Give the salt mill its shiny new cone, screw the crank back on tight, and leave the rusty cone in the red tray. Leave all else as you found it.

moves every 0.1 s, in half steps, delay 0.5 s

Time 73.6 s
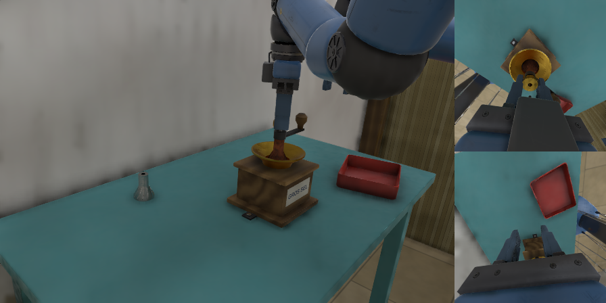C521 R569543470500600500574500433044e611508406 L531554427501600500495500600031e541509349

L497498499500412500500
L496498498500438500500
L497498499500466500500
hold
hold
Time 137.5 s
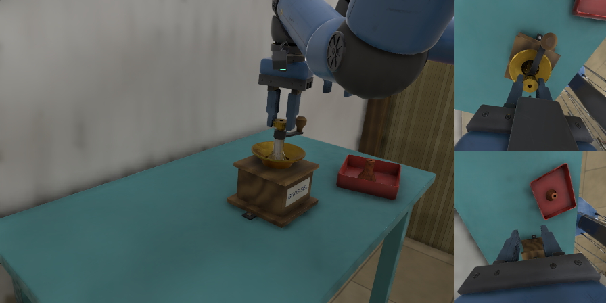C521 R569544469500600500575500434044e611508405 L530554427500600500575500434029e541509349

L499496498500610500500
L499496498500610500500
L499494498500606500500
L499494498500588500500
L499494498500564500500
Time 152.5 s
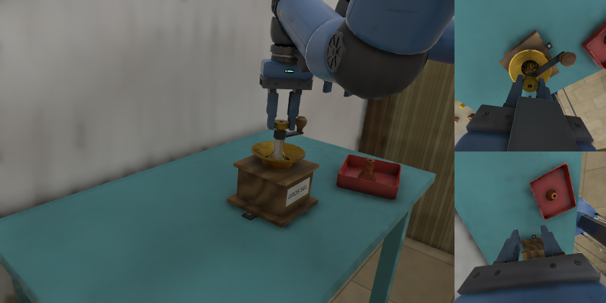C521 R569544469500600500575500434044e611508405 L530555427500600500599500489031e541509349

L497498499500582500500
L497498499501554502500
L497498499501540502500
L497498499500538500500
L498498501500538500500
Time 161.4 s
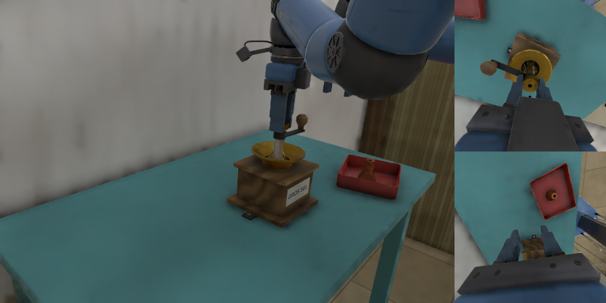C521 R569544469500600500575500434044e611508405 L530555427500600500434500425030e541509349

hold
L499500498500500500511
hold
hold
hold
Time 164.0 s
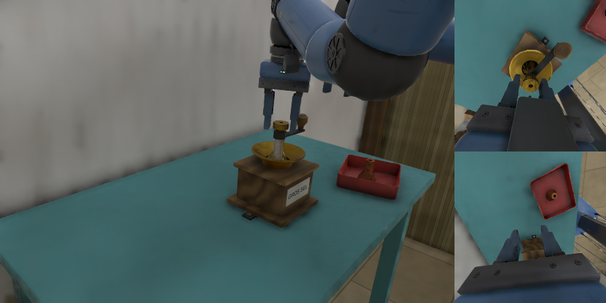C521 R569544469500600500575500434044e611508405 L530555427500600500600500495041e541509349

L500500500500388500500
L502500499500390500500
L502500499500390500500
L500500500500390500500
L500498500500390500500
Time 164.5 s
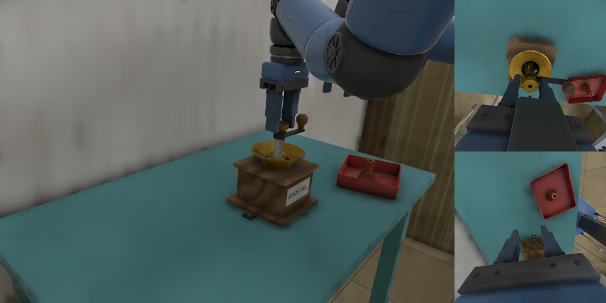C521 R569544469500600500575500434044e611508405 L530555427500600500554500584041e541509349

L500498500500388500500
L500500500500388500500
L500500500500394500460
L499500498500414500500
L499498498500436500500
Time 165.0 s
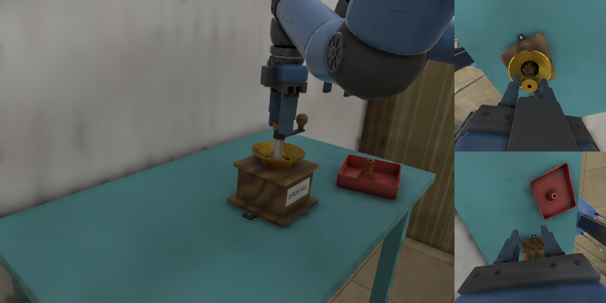C521 R569544469500600500575500434044e611508405 L530555427500600500454500589041e541509349

L502500499500466500500
hold
L498500501
hold
hold
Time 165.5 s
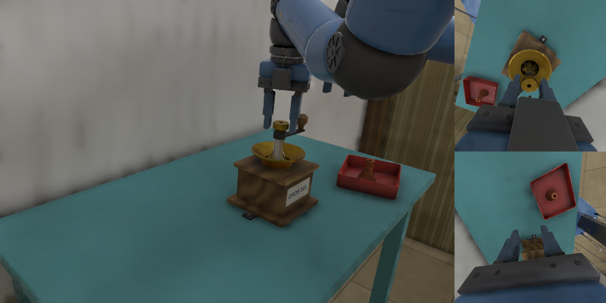C521 R569544469500600500575500434044e611508405 L530555427500600500403500522035e541509349

hold
L498500501501546502500
L498500501501590502500
L497500499501592502500
L498500501501578502500
L498500501500572500500
L498500501500570500500
L498500501501570502500
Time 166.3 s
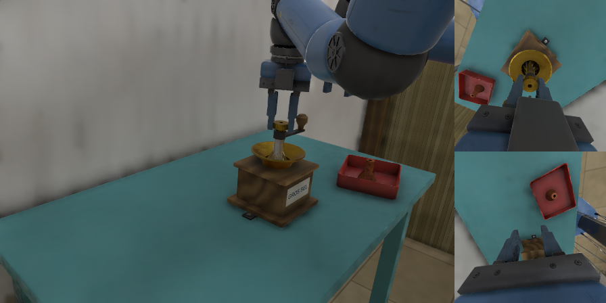C521 R569544469500600500575500434044e611508405 L530555427500600500408500540029e541509349

L498500501502570499500
L498500501502568499500
L498500501501568502500
L498500501501570502500
L498500501502570499500
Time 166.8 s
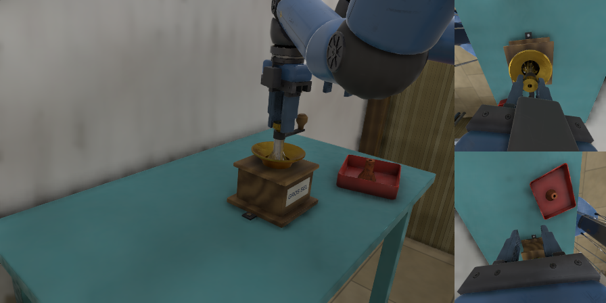C521 R569544469500600500575500434044e611508405 L530555427500600499458500591029e541509349

L498500501502568499500
L498500501501568502500
L498500501503568501500
L498500501502568499500
L498500501502570499500
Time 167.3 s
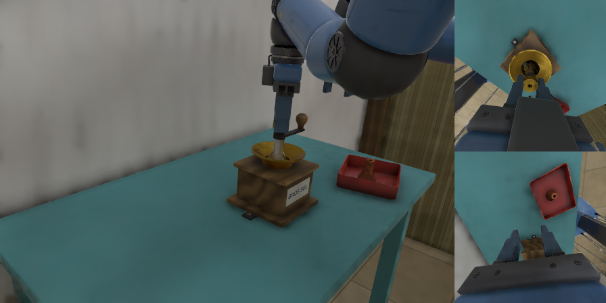C521 R569544469500600500575500434044e611508405 L530555427500600499522501597029e541509349

L498500501502570499500
L498500501502568499500
L498500501502568499500
L498500501502570499500
L498500501502570499500
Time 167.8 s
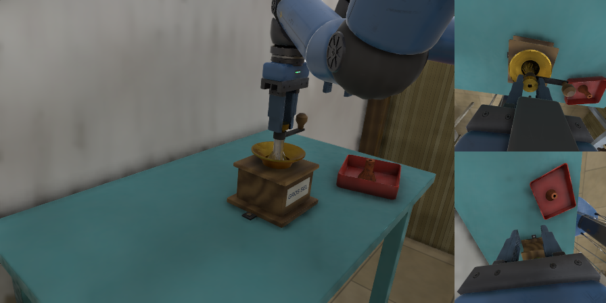C521 R569544469500600500575500434044e611508405 L530555427500600499577500564029e541509349

L500500500500500500500
hold
hold
hold
hold
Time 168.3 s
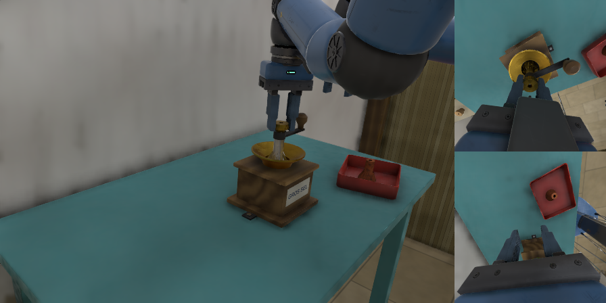C521 R569544469500600500575500434044e611508405 L530555427500600500600500505030e541509349

L499500498500498500500
L499500498500506500500
L499500498500516500500
L499500498500524500500
L499500498500526500500
L499500498500522500500
L499500498500518500500
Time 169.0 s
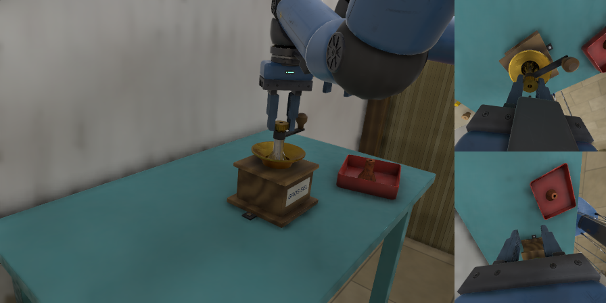C521 R569544469500600500575500434044e611508405 L530555427500600500600500510029e541509349

hold
hold
L499500498500506500521
hold
hold
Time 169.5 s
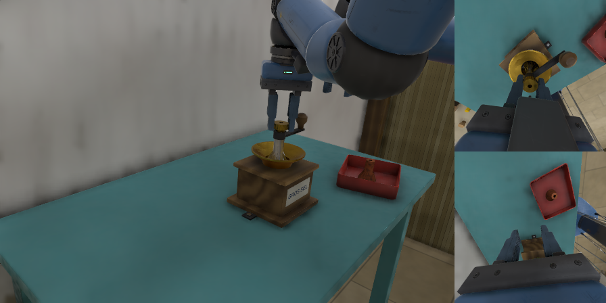C521 R569544469500600500575500434044e611508405 L530555427500600500600500495030e541509349

hold
hold
hold
L501496502
L501488502
L500476500
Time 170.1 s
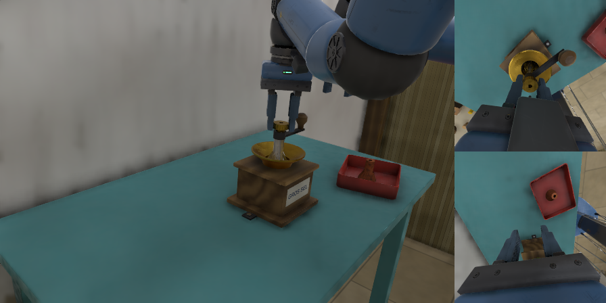C521 R569544469500600500575500434044e611508405 L530556427500600500600500492046e541509349

L499458498
L491448497
L467458491
L443474484
L419488478
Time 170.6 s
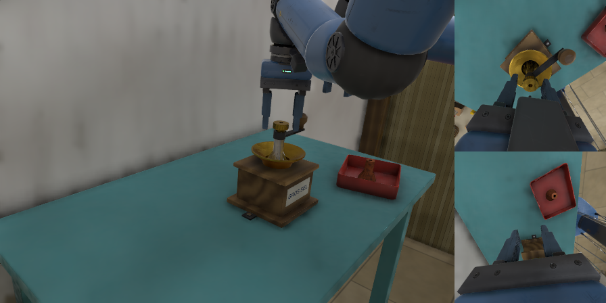C521 R569544469500600500575500434044e611508405 L530554427500600500600500491051e541509349

L407496474
L404500473
L407500474
L422498478
L440498483
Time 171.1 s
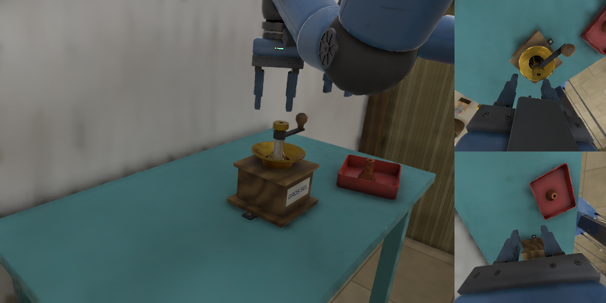C521 R570544469500600500575500434044e611508405 L521544425500600500600500491051e536508350

L458500488
L473500492
L485500496
L493498497
L496498498
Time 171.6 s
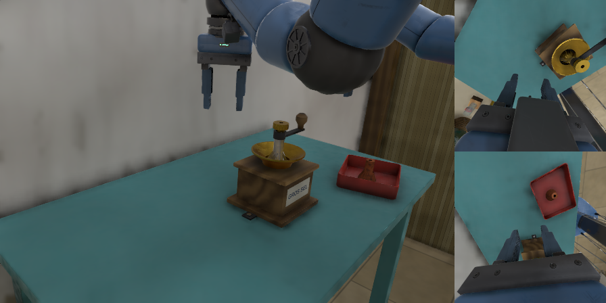C521 R569544469500600500575500434044e611508405 L497544418501600500600499491051e528507348

hold
L500500500
hold
hold
hold
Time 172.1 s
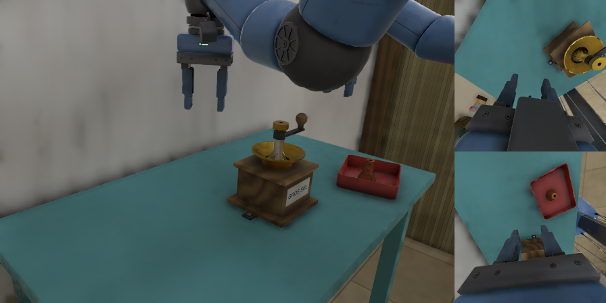C521 R569544469500600500575500434044e611508405 L492544416500600500600500491051e526507348

hold
hold
hold
hold
hold
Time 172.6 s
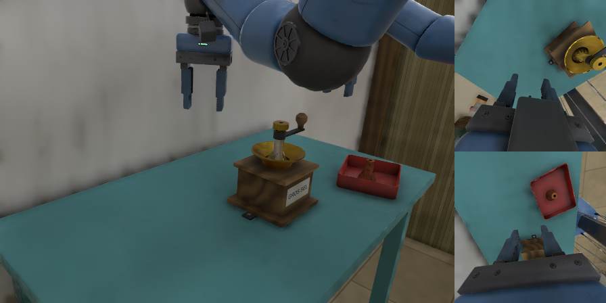C521 R569544469500600500575500434044e611508405 L491544417500600500600500491051e526507348

hold
hold
hold
hold
hold
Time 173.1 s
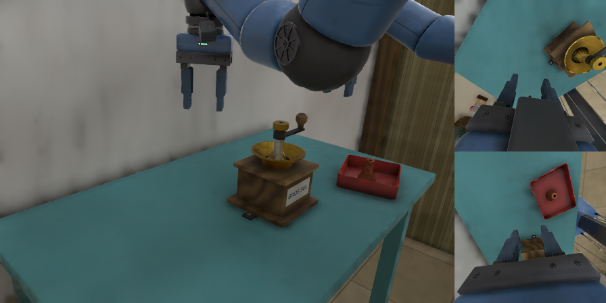C521 R569544469500600500575500434044e611508405 L491544417500600500600500491051e526507348

done
